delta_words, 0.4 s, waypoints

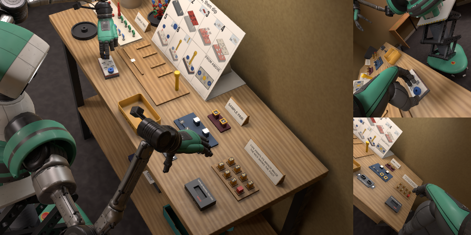R 32 1030 770, 0 100 0, 79 0 61, 96, tips 15 -12 123, 21 106 124, 4 106 125, -13 107 122, -28 104 102. L -271 1237 1449, -2 100 1, -18 -1 98, 31, tips 15 -24 124, 24 -70 125, 6 -70 125, -10 -41 63, -21 -39 57. Base. Camera 1292, 1 75 67, 100 -1 0

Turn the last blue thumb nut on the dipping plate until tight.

R right 0 L left 2 up 1 away 4 tipaway 1 ccw 51 tipright 1 open 1t500500500i501499500m500500500r500501503l500500503 B500500500
